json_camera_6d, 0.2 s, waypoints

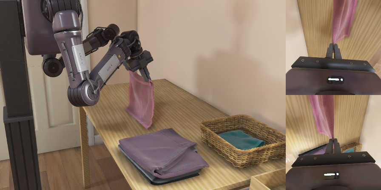R 21 -76 1376, 38 80 46, 83 -51 21, 5. L -80 -150 1589, 37 81 46, -84 50 -22, 4. Base. Camera 623, 1 -95 -33
{"right": {"position": [0.021, -0.076, 1.376], "rotation": [-0.407, -0.303, 0.862, 0.833, -0.511, 0.214], "gripper": 0.005}, "left": {"position": [-0.080, -0.150, 1.589], "rotation": [0.406, 0.303, -0.862, -0.836, 0.504, -0.216], "gripper": 0.004}, "base": [0.000, 0.000, 0.000]}

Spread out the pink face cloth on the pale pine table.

{"right": {"position": [0.042, -0.063, 1.390], "rotation": [-0.407, -0.303, 0.862, 0.845, -0.484, 0.228], "gripper": 0.003}, "left": {"position": [-0.058, -0.137, 1.604], "rotation": [0.406, 0.303, -0.862, -0.844, 0.486, -0.227], "gripper": 0.000}, "base": [0.000, 0.000, 0.000]}
